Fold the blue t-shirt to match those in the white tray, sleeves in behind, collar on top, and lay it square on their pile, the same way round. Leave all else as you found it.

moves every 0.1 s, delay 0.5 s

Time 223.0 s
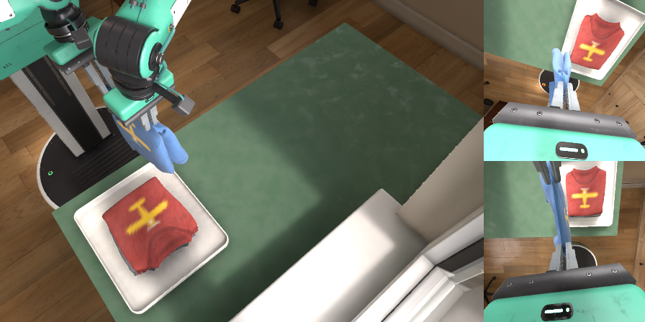C561 R428644380518597482432499427007e353576326 L452644359487598512432500427006e482590442

hold
hold
hold
hold
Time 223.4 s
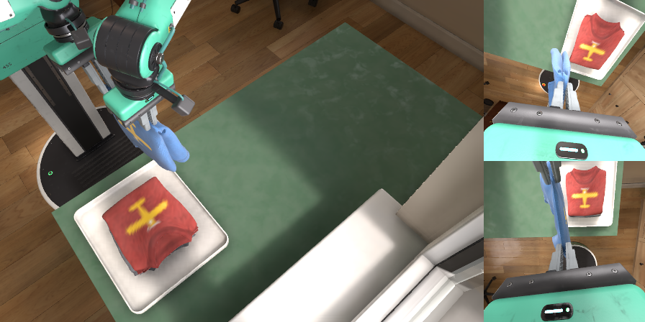C561 R428644380518597482432499427007e353576326 L452644359487598512432500427006e482590442

hold
hold
hold
hold
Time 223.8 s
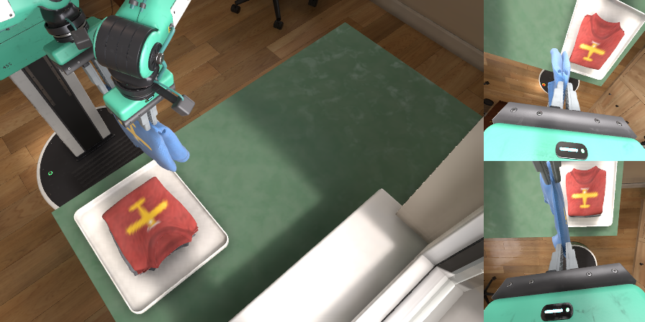C561 R428644380518597482432499427007e353576326 L451644359487598512432500427006e482590442

R499499495500497500500 L501499498500497500500
R500500490500494500500 L504499495500494500500
R501500487500493500500 L506499493500493500500
R501500485500493500500 L506499492500492500500
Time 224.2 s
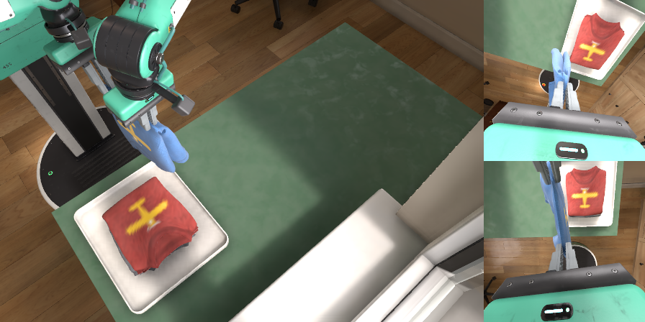C561 R428644380518597482432499427007e353576326 L451644359487598512432500427006e482590442

R501499484500492500500 L506499492500491500500
R501499482500490500500 L507499491500491500500
R502499481499490500500 L508499490499490500500
R502499479499489499500 L509500490499489499500
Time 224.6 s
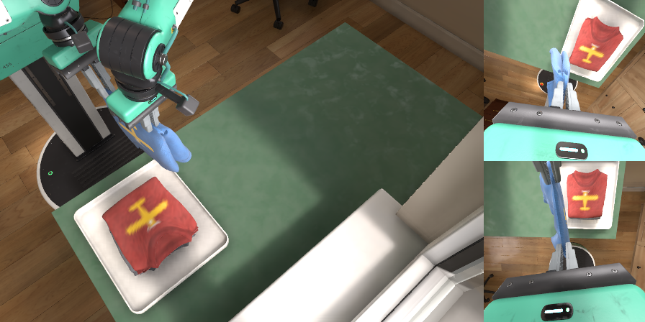C561 R428644376519597483437499422007e350578323 L453644357486598511437500422006e482590442

R503499479500488499500 L509500490500489499500e495499492
R503499477500488500500 L508500490500488500500
R504500475500488500500 L508499489500488500500
R505500475500487500500 L510499489500487500500
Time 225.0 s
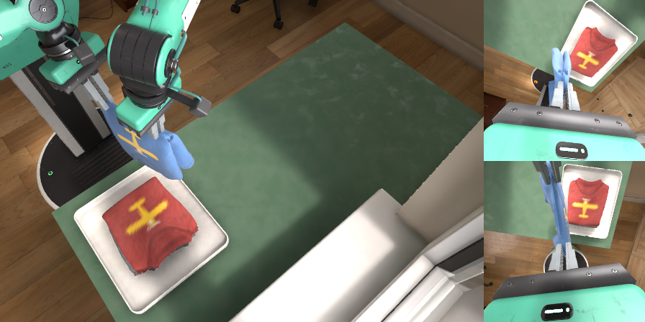C561 R429644368521597486449499414007e345581319 L456644352484598509449500414006e481591440

R505500474499487500500 L509499488500486500500
R505499473499487500500 L508500488499486500500
R506499472500486500500 L508499488499486499500
R506500473500486500500 L509499488500486499500e493500489
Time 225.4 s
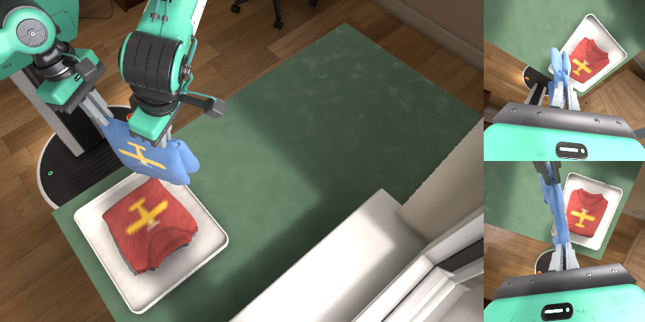C561 R431644358524597490465499406007e339586314 L460644347483598507464500407006e479591437

R507499472500486500500 L509499488500486500500e492500488
R508499471499485500500 L508499488500485500500
R508499471499485499500e499509497 L507499488499485500500
R509500471500486499500 L507500487499485500500
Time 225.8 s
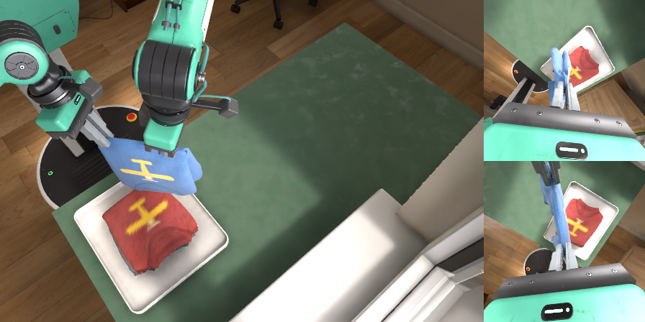C561 R433644346525597496485499401007e335592310 L464644342482598503485500401006e478592434

R509500472500486500500 L506500488500486500500
R509500472499485500500 L506500488500486500500
R509499473499486500500 L506500488500486500490
R510499474499487500500 L505499488500486500500
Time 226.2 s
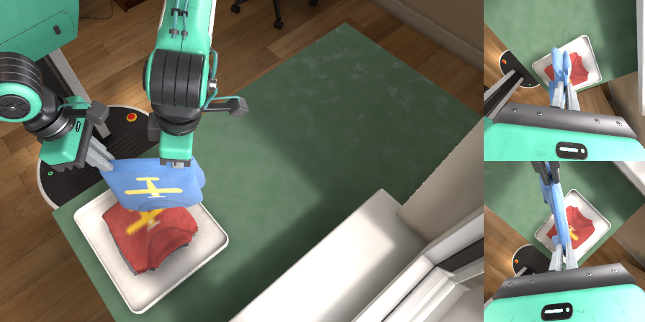C561 R436644333526597501507499400007e333596308 L468644336482598499507500400006e475592430

R510499474499487500500 L504499489500486500500
R510500476500487500500 L504499489499487499500
R510499476500487500500 L504499489499487499500e490502487
R510499477499488500500 L503499489500487500500e487501485
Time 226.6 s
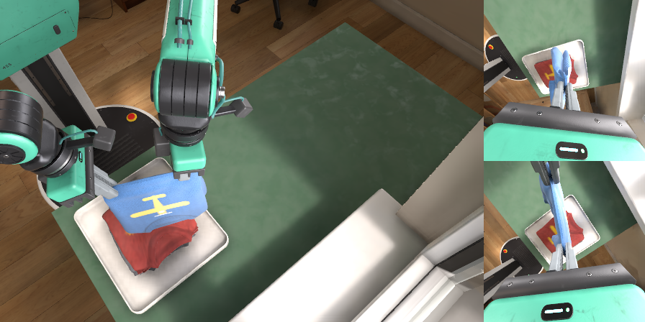C561 R440645321525597507528499404007e334600308 L471645330483598495527500404006e472593426

R509499479499488500500 L503499490500488500500
R509499481500489500500 L502499491500489500500
R509499482500490499500 L502500491500490500500
R508499483499492499500 L502500491500491500500
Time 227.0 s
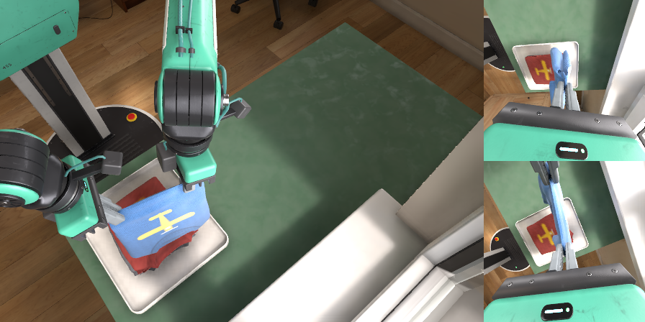C561 R445645309523597512546500411006e340603309 L473645324484598492546500411006e469594422

R506500486499495500500 L503499491
R504499489 L503499491
R503499490 L503500491
R503499492 L503500493
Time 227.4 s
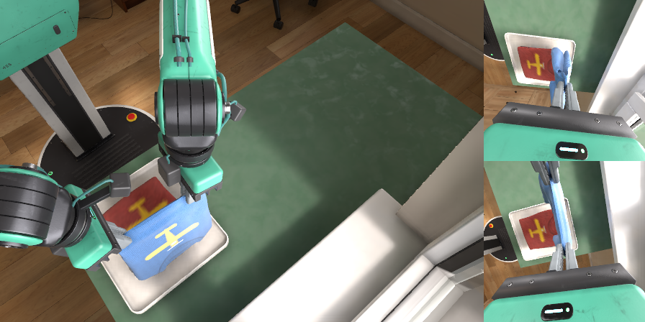C561 R449645300521597516561500420006e347605311 L474645319486598490560500420005e465595417

R502499496 L501499497
hold
hold
hold
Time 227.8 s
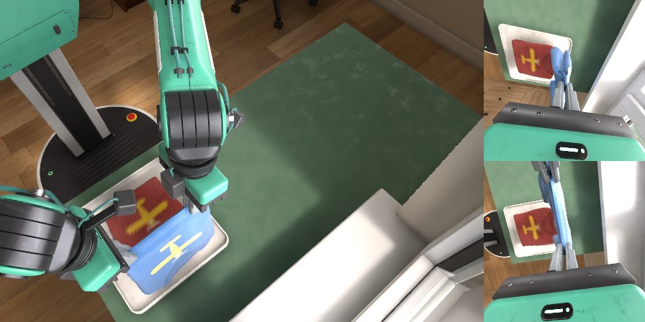C561 R451645294520597516564500423006e352606313 L475645314486598489563501423005e459598411

hold
hold
hold
L498499504
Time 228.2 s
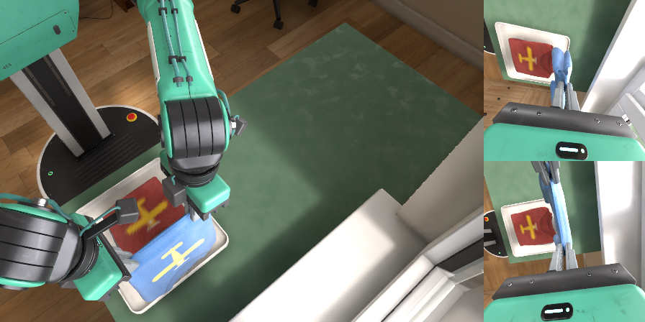C561 R452645292520597516564499423006e353606314 L476645313486598489563500423005e456599408

hold
hold
hold
hold
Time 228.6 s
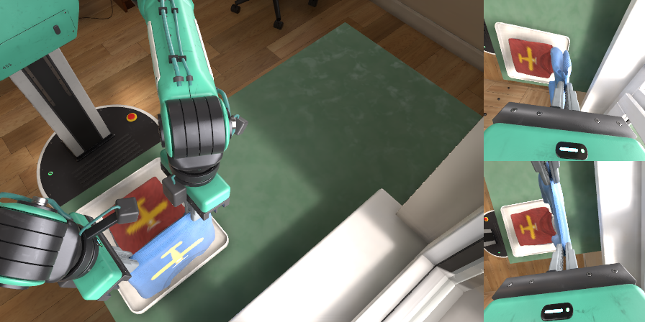C561 R452645292520597516564499423006e353606314 L476645313486598489563500423005e456599408

hold
hold
hold
hold
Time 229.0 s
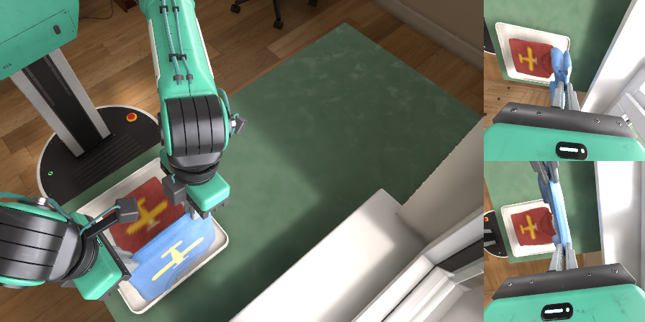C561 R452645292520597516564499423006e353606314 L476645313486598489563500423005e457599409

hold
hold
hold
hold
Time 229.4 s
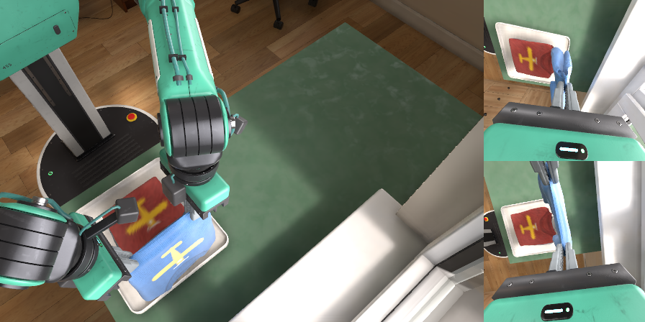C561 R452645292520597516564499423006e353606314 L476645313486598489563500423005e457599409

hold
hold
hold
hold
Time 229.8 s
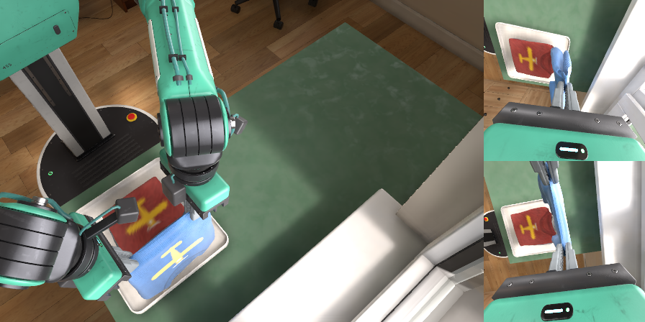C561 R452645292520597516564499423006e353606314 L476645313486598489563500423005e457599409

hold
hold
hold
hold
hold
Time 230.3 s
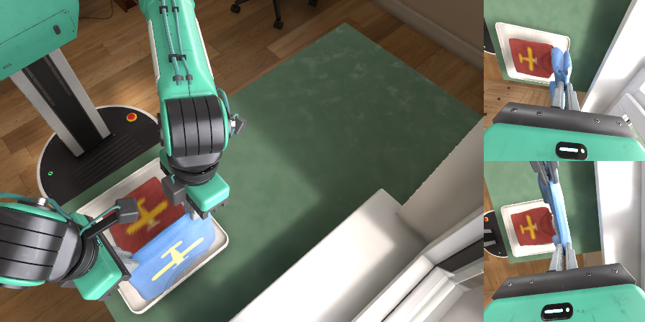C561 R452645292520597516564499423006e353606314 L476645313486598489563500423005e457599409

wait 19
R499502502 L499503504499499500500
R498506503 L498507505
R498508504499500500500 L498508505
R498508504499500499500 L498508504
R498508504 L498509505
R497508504 L497509505499500499500
R497509504499500499500 L498508505
R497509505 L497508506499499499500
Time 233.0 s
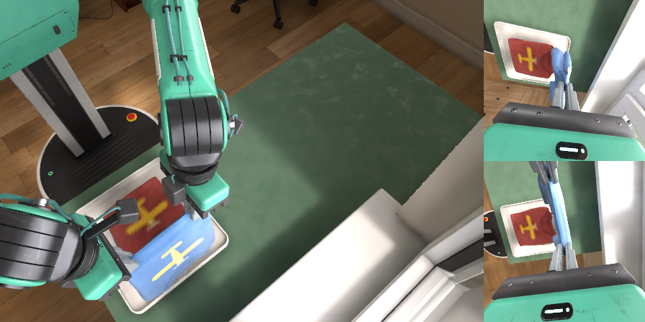C561 R451647293520597516564499423006e352607313 L475647314486598488564500423005e460599411

R496508505499500499500 L497508506499499499500e505500505
R496508506499500499500 L496508507499500499500
R495508507498500499500 L495508508499500499500
R494508508498500499500 L494508509498500499500
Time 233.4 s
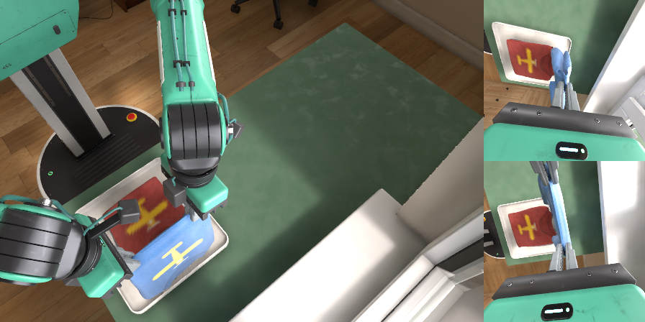C561 R451651294521597515564498423006e349609311 L474652315487598487564499423005e463600414

R493506510498500498500 L493506510497500498500
R491505511497500498500 L492505511497500498500
R490505513497500497500 L490505513497500497500
R488505514497500497500 L488505514497500497500
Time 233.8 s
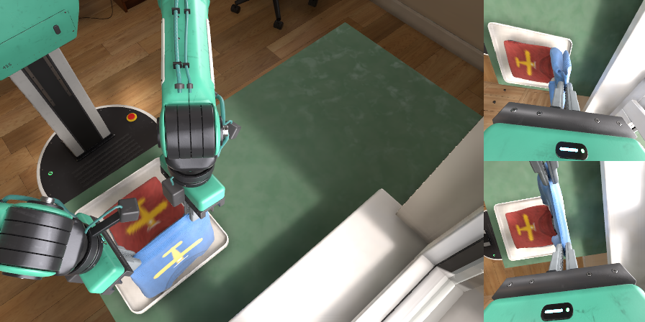C561 R449656296523596513564496423006e345611309 L473656317488598486564497423005e467598418

R487505515496500496500e482499494 L487504515497500497500e507491514
R487504515496500496500 L487504516496499496500
R487505515496500496500 L486505516495500496500
R488506515496500496500 L487507515495500496500
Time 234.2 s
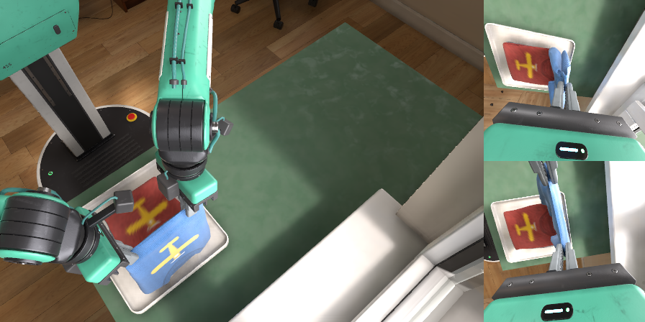C561 R446659300525596509564491423006e339612307 L470659320491598482564492424005e473596425

R489508514495500496500 L489509514496500496500
R489510513495500496500 L489510513496500496500
R489511513495500496500 L490511512495500496500e502494508
R489512513495500496500 L490512512495500496500
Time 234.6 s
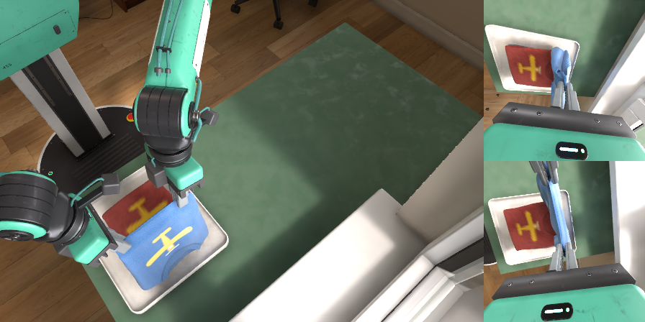C561 R441661306531595504563483424006e330611305 L465661327497597476564483425005e477591433

R489513512495500495500 L489512513495500495500
R489513512495499495500 L489512513494500495500
R489513512495499495500 L490513512494500495500
R490513513495500495500 L490513512495500495500
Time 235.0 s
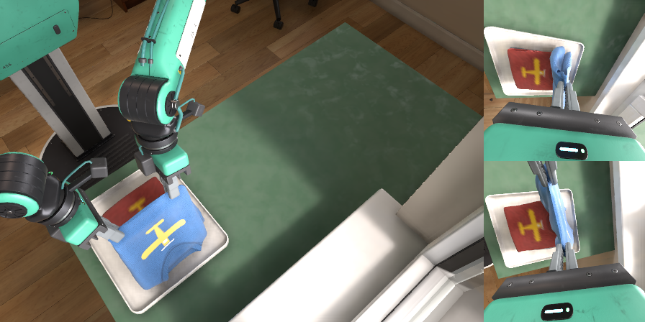C561 R437666311536593497561473425006e323612303 L460666332502595470562475426005e479588438

R490513512495501496500 L490513512495500495500
R490513512494500496500 L489513512495500495500e497496498
R490513512494500495500 L490514513495500495500e498499497
R489513512495500495500 L490514512495500495500e499501497
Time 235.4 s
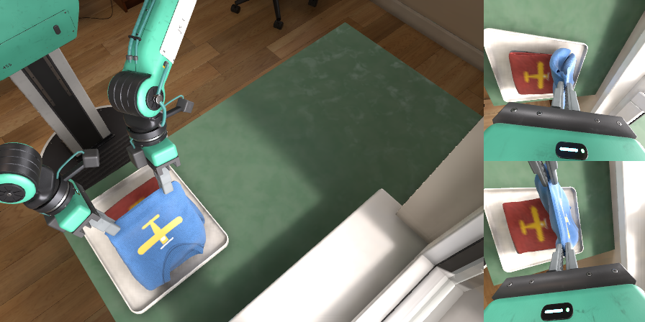C561 R432671316543590490559463428006e317615302 L456671337509592462560464428005e479585441

R490513512495500495500 L491513512494500495500
R491513512495500495500 L491512512494500495500
R491512511495500496500e497509499 L491512511495499496500
R491512511495500496500e498508499 L491512511495499496500
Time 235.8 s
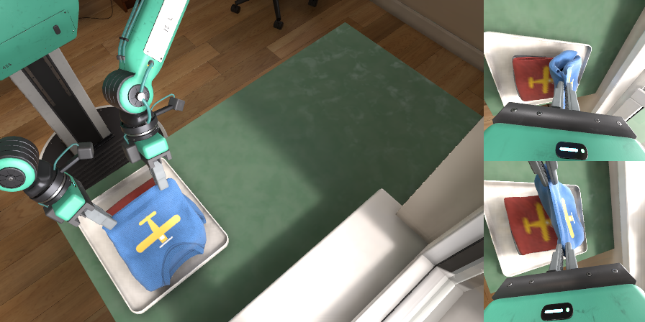C561 R428677321549586482556454432006e313618302 L452678342515588455557455431005e478583441

R491511511495500496500 L491512511495500496500
R491511511495500496500 L491512511496500496500
R492510509495500496500 L492509509496500496500
R493510509496500497500 L492509509496500496500
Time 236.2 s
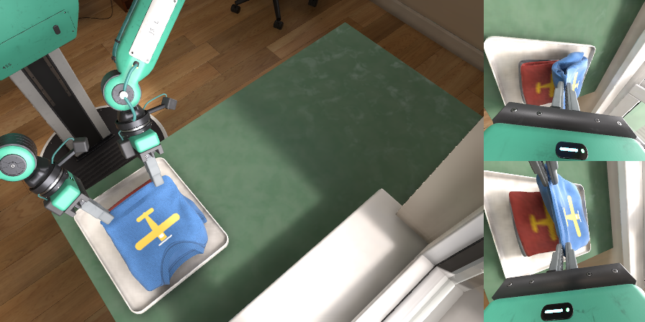C561 R424683326555580476553445435006e311623301 L448683347521582447553445436005e479586440

R494509508497500497500 L494508508496500496500
R494507507497500497500 L494508508497500497500
R494507507497500498500 L495507507497500498500e501510495
R495506507497500498500 L495507506497500498500e500508494
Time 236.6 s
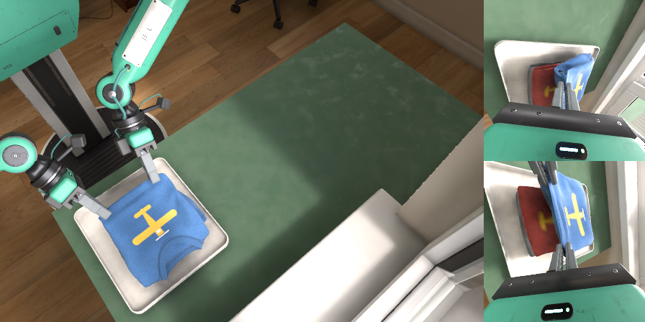C561 R420688330559575470549437440006e309628301 L444689351526577442550438440005e481592439

R495506506497500498500 L495506506497500498500e500509495
R495505506498500498500 L496505506498500498500e501510497
R496504505498500498500 L496504505498500498500
R497503504498500498500 L497503504
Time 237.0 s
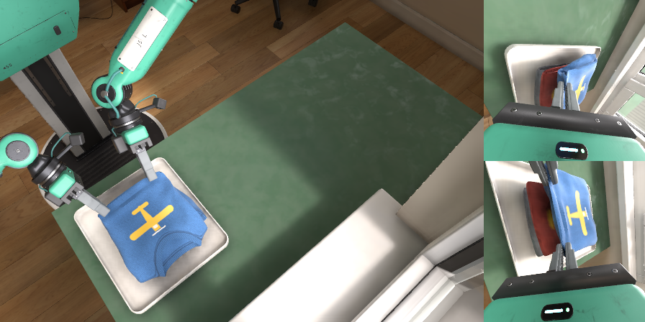C561 R418692333562571466546432443006e309632302 L442692354530573438547433443005e482597437

R498502503 L498502503499500499500
hold
hold
hold
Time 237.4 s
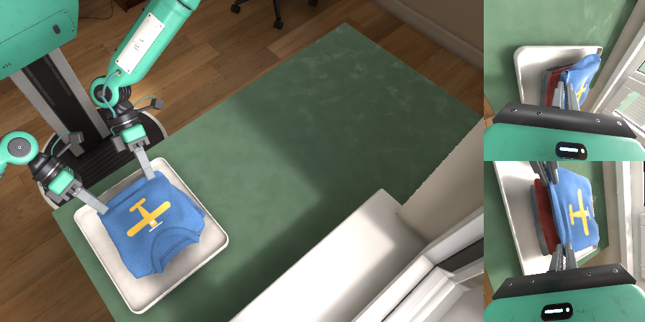C561 R416695336564568464544429446006e308635302 L440695356531570435545429446005e482601436

hold
R498499502 L499500502
R497500503 L498500503501500500500
R496501504501500501500 L497501504
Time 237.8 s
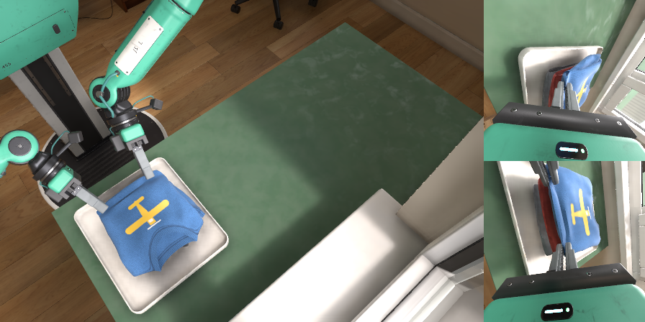C561 R415696336565566463543427447006e308636302 L439696357532568435544428447005e482602435

R496501504501500502500 L497501504501500501500
R497500503 L497501503
L498500503501500501500
hold
R499499501
L500500501
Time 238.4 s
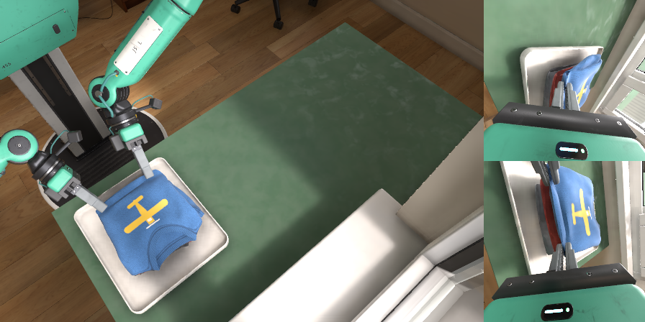C561 R414696337565567464544428446006e308636302 L438696358532569435544428446005e482602435

hold
R500499501500500500510 L500500501500500500514
L500500501500500500511
R499499501500500499507 L500500501500500500506
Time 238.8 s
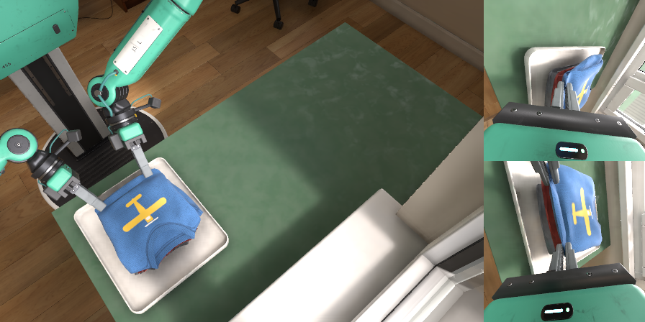C561 R414696338564568464545429446006e308636302 L438696358532570436545429445005e482602435

hold
R499499501501500500500 L499499501500500500504
R498499503501500501500 L498498503501500501500
R496498505501500501500 L496498505
R495498507501500502500 L494498507501500502500
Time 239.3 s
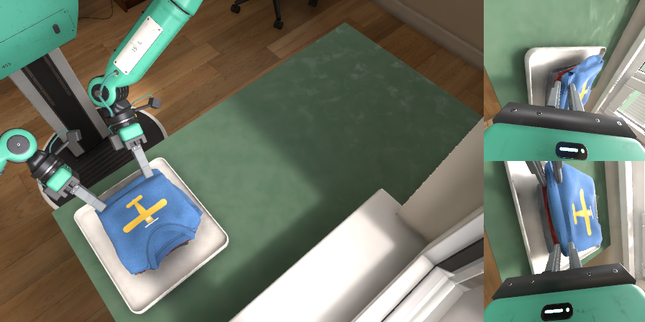C561 R414696338564567464544429446018e307636302 L438697358531570436545429445016e482602435

R494498508502500502500 L493498509502500502500
R493497509503500502500 L493497509503500502500
R492496509503500503500 L493496508503500503500e499492502
R493493508504500504500 L493494508504500504500e498488503
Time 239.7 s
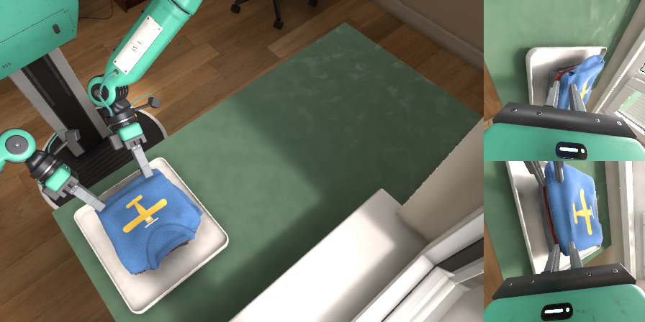C561 R413696338564568465545430445019e307636302 L437696359531571436546430445020e482601435

R495490507505500504500 L495490507505500504500
R496486506506500506500 L496486506507500506500
R497483504508500508500e503477499 L498482504508500507500
R500478501509500508500 L500478501509500508500
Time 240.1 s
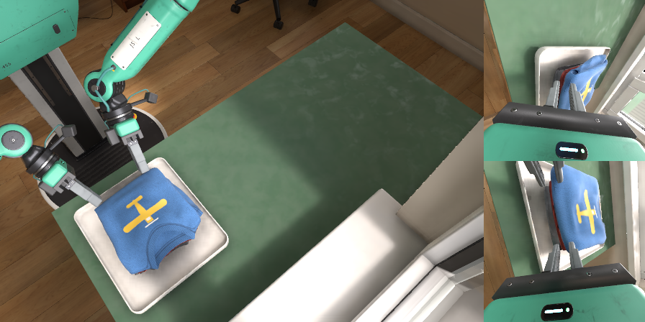C561 R410695342562572468547433442018e306635302 L434696362528574439548434442020e482599436

R502475498510500509500 L502475498510500509500
R505474495511500510500 L504473495511500510500
R507474493512500510500 L507474493512500511500
R509475491512500511500 L509476491512500511500
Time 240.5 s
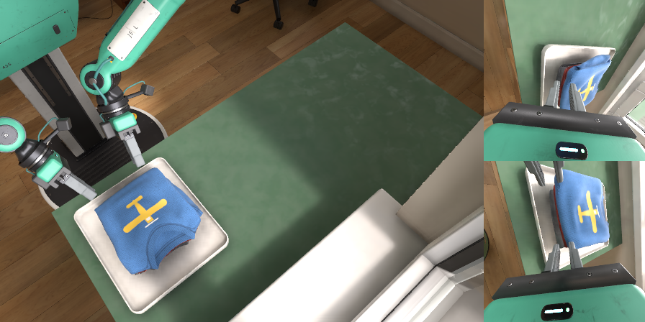C561 R408690344555580475553444436018e306628301 L433690364522582447553444436020e481591440

R510478490512500511500 L509478490512500511500
R511481490512500510500 L510481490511500511500
R509485490511500509500 L509485490510500510500e504512496
R507489492509500508500 L507489492509500508500e502511493
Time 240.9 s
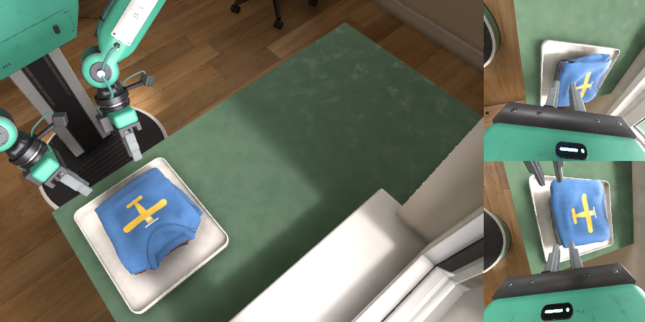C561 R410679341543589489559463428018e306619301 L435680362510592462559464428020e479580445

R505492495507500507500 L505493495507500506500e502510494
R503495498 L503496498504500504500e502508496
hold
R499499501500500500500
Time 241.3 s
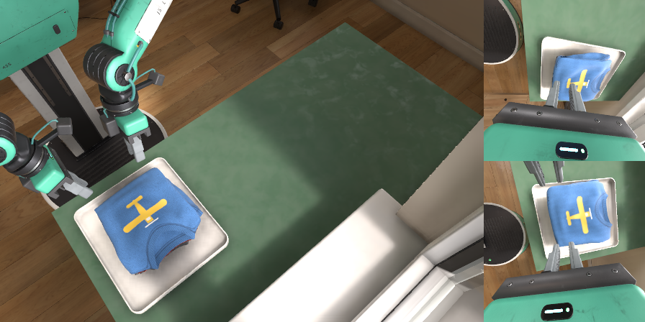C561 R414672336530595506563485424018e311614302 L439672357495597478563486424020e481582446

hold
hold
R500500501
hold
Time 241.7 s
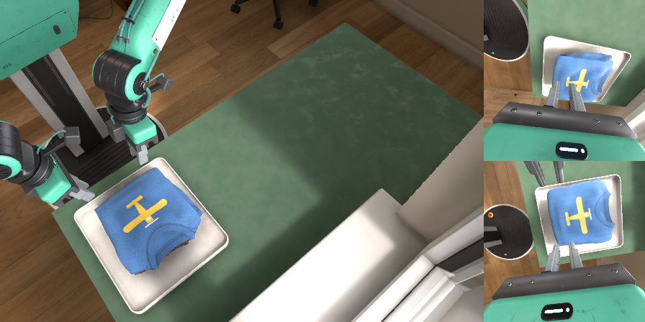C561 R416669335524596512564494423018e314614302 L440670355489598485564495423020e481584445

L500499500
R500500502
hold
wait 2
L508503500500500500503
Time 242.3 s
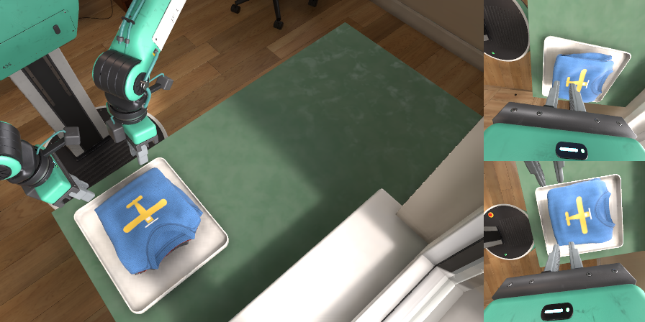C561 R416670335524596512564494423018e314614302 L440670355489598485564495423020e481585445

L517508498500500501508
L522511497
L525512497500500501513
L526514497e505515499
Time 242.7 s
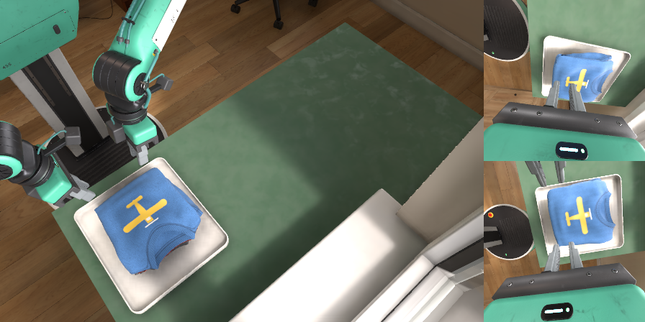C561 R416670335524596512564494423018e314614302 L440670355489598485564495423020e481585445

L527516497500500501520e505515499
L526516496
L525517496500499501506
L523518496501499501500
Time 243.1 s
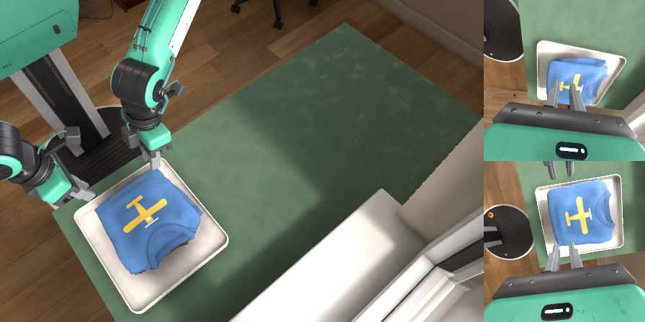C561 R416670335524596512564494423018e314614302 L449674353488598485564496423020e484590446

L519519496501500501506
L513518496500500501500
L509518496
L506517497e499513492
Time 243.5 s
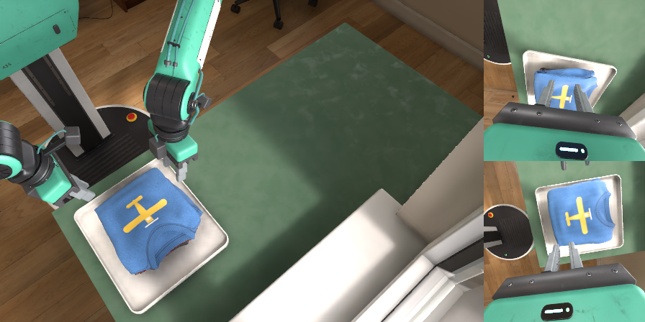C561 R416670335524596512564494423018e314614302 L460682351486598486564498423046e486597446

L504517498500500500500e498510492
L503515498
L501514498
R500499501 L501513498
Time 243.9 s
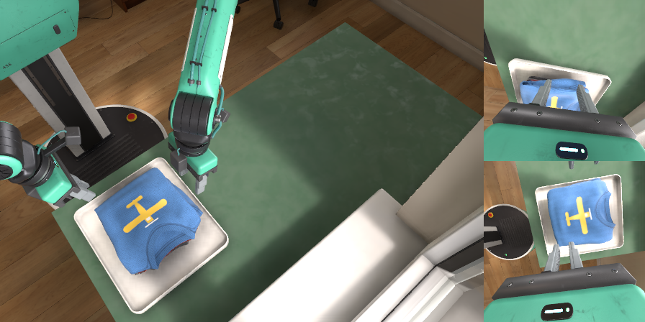C561 R416670335524596512564494423018e314614302 L467690349485598487564500424052e487604444

L500512499
L500510500
L499508500
L499504499
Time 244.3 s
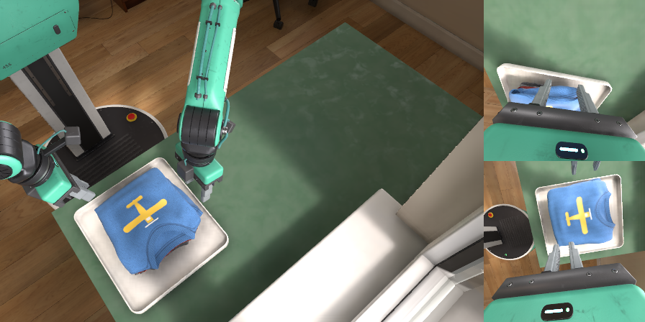C561 R416670335524596512564494423018e314614302 L468697347484598487564500423052e487608441

L498500499
L497497498
L496497498
L495497498
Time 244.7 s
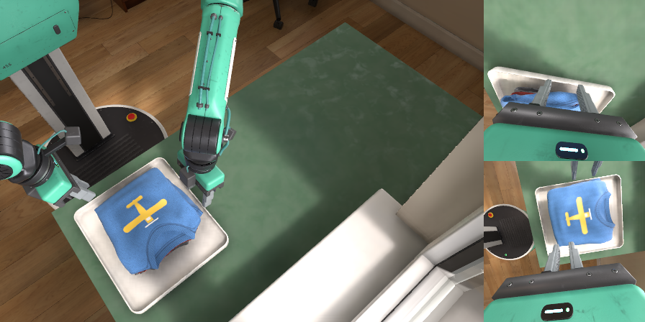C561 R416670335524596512564494423018e314614302 L468702347484598487564500423052e486611440

L495497497
L495497496
L495497497e496499493
L494496497
